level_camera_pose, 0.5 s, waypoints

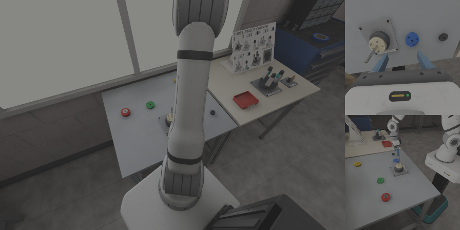R 86 621 531, 4 99 -15, 95 0 30, 81. Camera 755, 0 80 60, 100 0 0
R522655383504599485595500530081

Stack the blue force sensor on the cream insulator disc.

R532676385500600499600500499081
